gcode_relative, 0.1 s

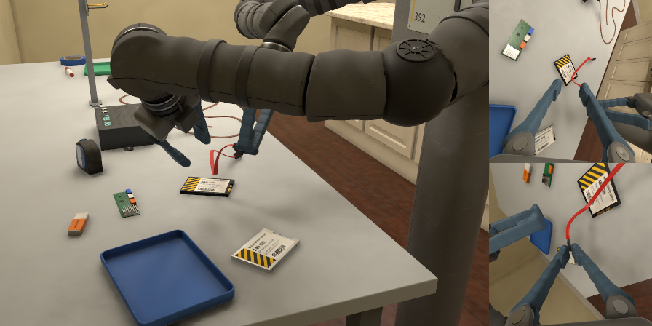R 484 29 120, 40 41 -82, -58 -58 -57, 4. L 587 23 128, -32 -59 -74, -75 -33 58, 39. Camera 705 817 439, -24 -89 -40, -96 26 0

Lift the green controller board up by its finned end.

T1 G91 G1 X0.0 Y0.0 Z0.0 A0.0 B0.0 C0.0 S0.5
T2 G91 G1 X9.6 Y-1.6 Z-3.0 A1.9 B-2.9 C-1.5 S39.1
